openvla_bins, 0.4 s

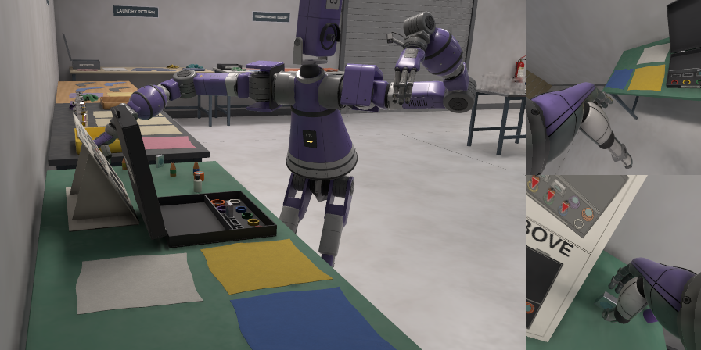R -603 -22 1898, -3 96 27, -97 3 -24, 40, tips 15 19 124, 24 74 125, 6 74 125, -10 41 66. L 390 -220 1465, -3 96 27, 41 -24 88, 96, tips 15 12 123, 21 -106 124, 4 -106 125, -13 -107 122. Base. Camera 556, 3 -96 -27

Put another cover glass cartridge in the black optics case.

128 130 128 128 128 128 105 128 129 128 128 127 128 128 127 128 128 128 128 128 128 128 128 128 128 255 128 128 128 128 128 128 128 128 128 128 128 128 128 128 128
